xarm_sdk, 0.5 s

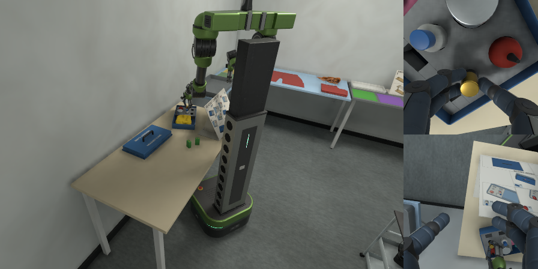R 442 -265 340, 0 0 -100, -76 65 0, 57, tips 0 -37 145, 12 36 146, -12 36 147. L 607 55 63, 0 0 -100, 96 26 0, 16, tips 0 17 145, 12 -14 146, -12 -17 146. Base. Camera -1053 897 1014, 71 -43 -56, -49 -87 6
right.set_servo_cartesian([442.3, -264.7, 339.7, 180.0, 0.0, -130.4])
right.set_gripper_position(381)
right.move_thumb(0.0, -37.5, 145.3)
right.move_index(11.5, 36.4, 146.4)
right.move_middle(-11.5, 36.0, 146.5)
left.set_servo_cartesian([607.4, 55.2, 62.5, 179.8, 0.2, 105.3])
left.set_gripper_position(105)
left.move_thumb(0.0, 17.3, 145.4)
left.move_index(11.5, -14.1, 146.1)
left.move_middle(-11.5, -16.6, 145.8)
base.move(0.0, 0.0, 0.0)

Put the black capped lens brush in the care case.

right.set_servo_cartesian([442.7, -264.5, 339.7, 180.0, 0.0, -130.4])
right.set_gripper_position(385)
right.move_thumb(0.0, -37.7, 145.3)
right.move_index(11.5, 36.2, 146.5)
right.move_middle(-11.5, 36.0, 146.6)
left.set_servo_cartesian([607.0, 55.5, 61.3, 179.9, 0.2, 105.3])
left.set_gripper_position(207)
left.move_thumb(0.0, 25.6, 145.5)
left.move_index(11.5, -24.1, 146.1)
left.move_middle(-11.5, -24.7, 145.9)
base.move(0.1, -0.1, 0.0)
